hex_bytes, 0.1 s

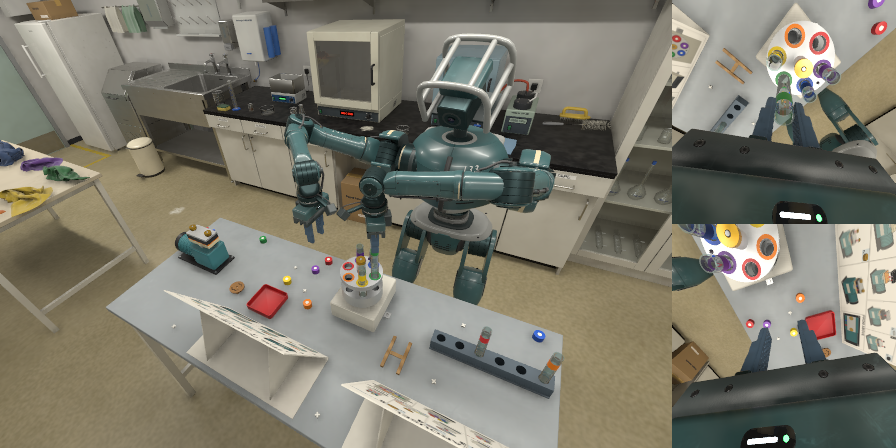R -111 627 739, -1 100 0, -56 0 -83, 36. L 59 640 689, 0 100 -1, -1 1 100, 23. Base. Camera 943, -5 63 78, 100 8 0

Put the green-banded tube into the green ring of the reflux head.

800800800800800800AB4800801842800800800DDA800800800
